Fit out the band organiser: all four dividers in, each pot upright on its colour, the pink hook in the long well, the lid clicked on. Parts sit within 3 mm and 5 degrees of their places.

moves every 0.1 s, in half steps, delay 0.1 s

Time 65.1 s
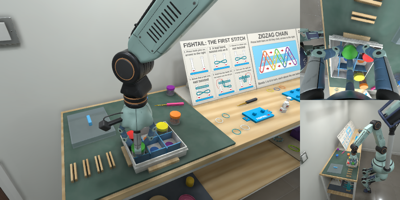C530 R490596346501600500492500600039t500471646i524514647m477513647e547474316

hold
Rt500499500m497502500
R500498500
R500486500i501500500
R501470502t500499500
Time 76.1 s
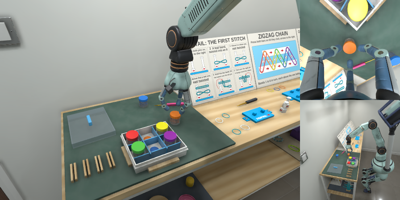C530 R523591390500600500443500582047t500469647i527516647m473516647e556476327

hold
R500514500502500499500t500497500i502501500m497501500
R500528497
R500530497i502501500m498501500
R500526500
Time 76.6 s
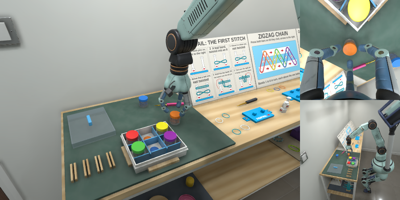C530 R523594389500600500443500582050t500466647i528516647m471516647e555477328

R500516500
hold
hold
Rt500505500i496498500m504498500
hold
Rt500505500i496498500m504498500
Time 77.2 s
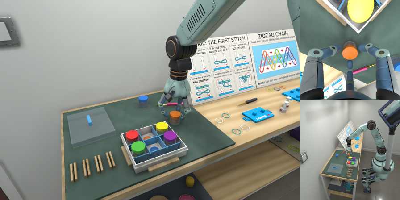C530 R523597389500600500443500582050t500467647i529516647m471516647e554478330

Rt500505500i496497500m504498500
Rt500505500i496497500m504498500
Rt500505500i496497500m504497500
Rt500502499i498499499m502498499
Rt500505498i493496497m507496497
Rt500508496i489494495m511494495
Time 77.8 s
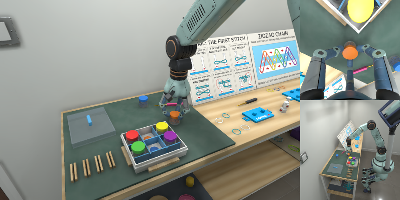C530 R523597389500600501443500582039t500473647i524514647m476514647e554478330

Rt500509496i489494495m511493495
hold
Rt500508497
hold
hold
R500486500
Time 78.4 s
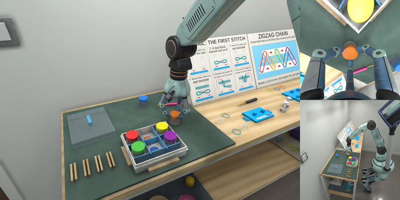C530 R523597389500600501443500582037t500474646i523513646m477514646e554478330

R500468500
R500448500
R496436495500502500500
R480438480500504500500
R460454461500508500500
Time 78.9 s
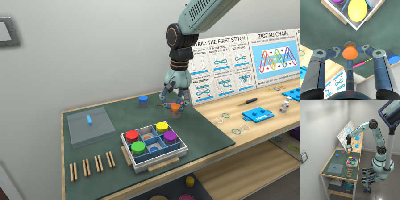C530 R523587389500600501444499583037t500474646i523513646m477514646e557475325

R439474442498512501500
R427488429497514500500
R424496428497514500500
R429502434498514501500
R443512447498512501500
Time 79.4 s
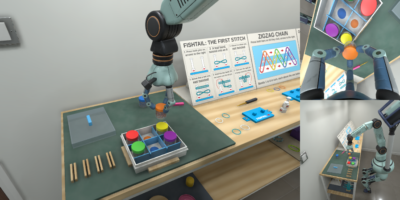C530 R506580373501600500453500588037t500474646i523513646m477514646e556472317

R460520461498508501500
R479522479
R492520494
hold
R500504500
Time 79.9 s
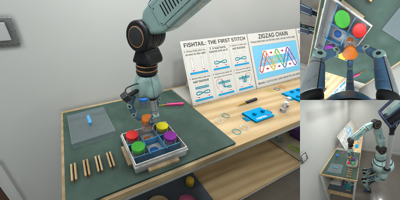C530 R497584364500600500458500591037t500474646i523513646m477514646e552473317

hold
hold
R501516502
R501532502
R500544500501502502500
R500548500
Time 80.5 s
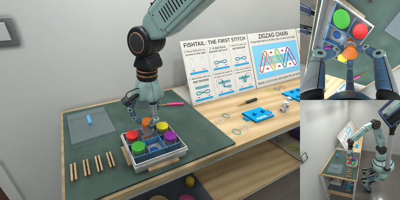C530 R497588364500600500458500591037t500474646i523513646m477514646e551474318

R500536500
R500524500
R502512499
hold
R500502500
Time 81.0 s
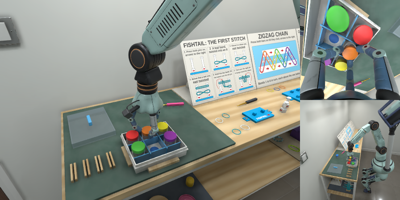C530 R497596364500600500459500591037t500474646i523513646m477513646e548476321

hold
Rt500506498i492495497m508495497
R500500500t500502499i497498499m503498499
Rt500499500i501501500m499501500
Rt500497500i503502500m497502500
Rt500497500
hold
Ri501501500
R500496500t500499500
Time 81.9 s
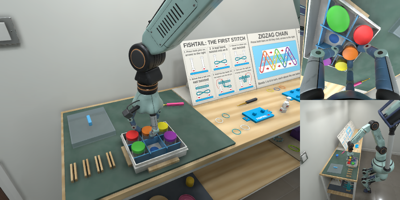C530 R497597364500600500459500591044t500470646i526515646m474516646e548476321

R500484500t500499500i501501500m499500500
R500470503
R499460517t500499500
R496458538
R491468569
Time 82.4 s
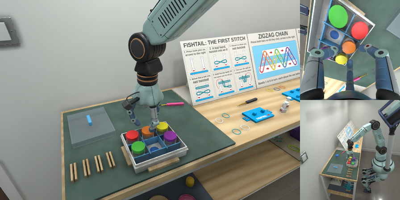C530 R497589367499600501459499591047t500469646i527516646m473516646e550475320

R488484596499498498500
R487496613
R488500614500500500500
R487502610
R488504604
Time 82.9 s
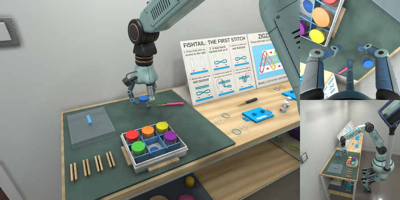C530 R493586394500600499459501591047t500469646i527516646m473516646e544483332

R490508591
R494512578
R493514562
R492514552
R495512539
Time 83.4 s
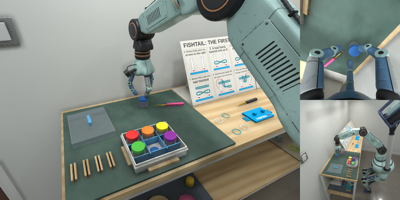C530 R491589416500600499459501591047t500469646i527516646m473516646e538498347

R497508524
R499504511
hold
hold
hold
R500514497t500497500i502501500m498501500
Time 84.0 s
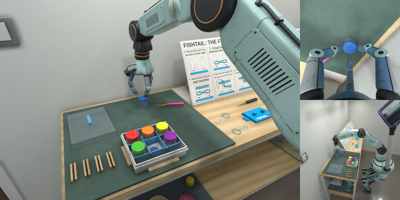C530 R491591421500600500459500591047t500469646i527516646m473516646e537503351

R499528496
R499530498
R499526498
R500516500
hold
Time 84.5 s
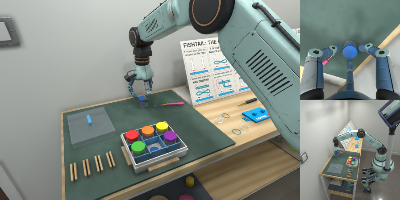C530 R490597420500600500459500591051t500466646i529517646m471517646e536504352

hold
hold
Rt500504500i496498500m504498500
hold
Rt500504500
Rt500504500i496498500m504498500
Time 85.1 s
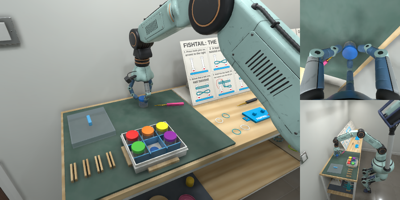C530 R490597420500600500459500591045t500469646i526515646m474515646e536505352

Rt500504500i496498500
Rt500504500i496498500m504498500
Rt500499500i499499500m501499500
Rt500503499i495497498m505497498
Rt500507498i491494496m509495496
Rt500509497i489494495m511494495
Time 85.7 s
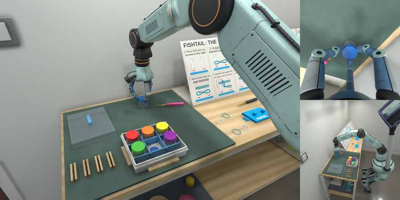C530 R490597420500600500459500591038t500473646i523513646m477513646e536505352

Ri490494496m510494496
hold
hold
R502484499
R502464493
R505450469
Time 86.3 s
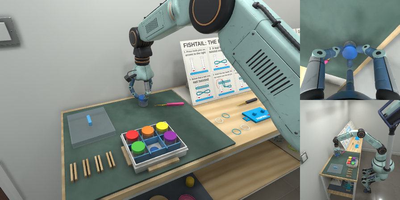C530 R491594420500600500459500591037t500473646i522513646m477513646e537503351

R509444441
R514448413
R518458393
R520472384
R522484377
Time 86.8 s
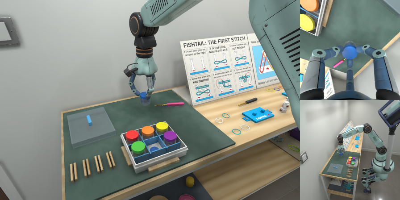C530 R495581396499600501459499591037t500473646i522513646m477513646e545483333

R522492374499498498500
R522496374
R522500374
R520500384
R516508403
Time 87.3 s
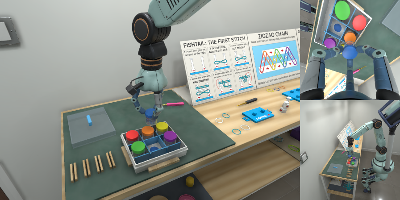C530 R500580365500600501458499591037t500473646i522513646m477513646e555472316

R513516427
R507520459
R501520486
R500514497
hold
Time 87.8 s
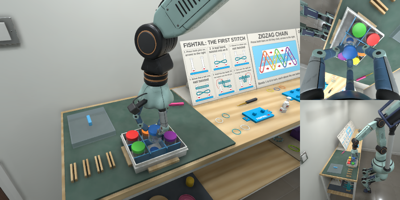C530 R502584352500600500458500591037t500473646i522513646m477513646e559469310

hold
hold
R500516503500502500500
R498532504
R500544503
R500546500
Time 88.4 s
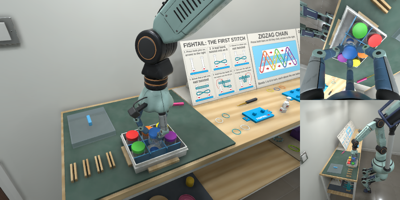C530 R503588352500600500459500591037t500473646i522513646m477513646e557470312

R500538500
R500524500
R500510500
hold
hold
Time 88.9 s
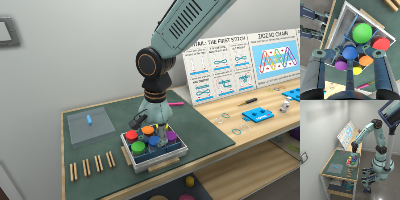C530 R503596352500600500459500591037t500473646i522513646m477513646e553472315

Rt500506498i493496498m507495498
Rt500502499i498498499m502498499
Rt500499500i501500500m499501500
R500502500t500497500i503501500m498502500
Ri502501500m498501500
hold
R500496500t500499500i501501500
R500488500i502501500m499501500
R500480500t500499500
